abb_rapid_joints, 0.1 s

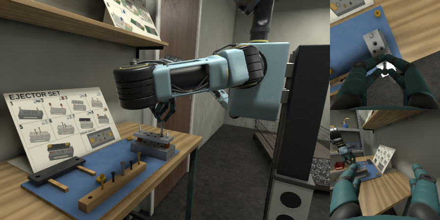R joints 11 30 32 100 -71 92 -147, 473 -320 1157, 46 89 -7, 89 -46 2, 112, tips 19 -66 131, 19 66 131, -19 66 131, -19 -66 131. L joints 72 50 -72 137 -110 92 -31, 380 106 1036, 28 -13 -95, -40 -91 0, 0, tips 19 7 131, 19 -6 131, -19 -14 131, -19 15 131. Torso joints 754. Base. Camera 5 774 1226, 46 -87 -20, -88 -47 4
T_ROB_R: MoveAbsJ [11.1,30.0,32.5,100.2,-71.4,91.7,-146.8], vmax, fine, tool0;
T_ROB_R: g_MoveTo 111.7;
T_ROB_R: Set_thumb [18.6,-65.8,131.2];
T_ROB_R: Set_index [18.6,65.7,131.2];
T_ROB_R: Set_middle [-18.6,65.7,131.2];
T_ROB_R: Set_ring [-18.6,-65.7,131.2];
T_ROB_L: MoveAbsJ [71.9,50.2,-71.8,137.0,-110.4,91.9,-31.1], vmax, fine, tool0;
T_ROB_L: g_MoveTo 0.0;
T_ROB_L: Set_thumb [18.7,6.7,130.7];
T_ROB_L: Set_index [18.6,-6.4,130.5];
T_ROB_L: Set_middle [-18.6,-13.7,131.0];
T_ROB_L: Set_ring [-18.6,14.6,130.8];
Set_torso [754.0];
Set_base [0.0,0.0,0.0];

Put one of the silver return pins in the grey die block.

T_ROB_L: MoveAbsJ [71.7,50.5,-71.9,137.2,-110.5,91.7,-31.2], vmax, fine, tool0;
T_ROB_L: Set_thumb [18.7,4.6,129.9];
T_ROB_L: Set_index [18.6,-3.0,129.0];
T_ROB_L: Set_middle [-18.6,-9.2,129.1];
T_ROB_L: Set_ring [-18.6,9.2,129.2];
Set_base [-0.1,0.2,0.0];
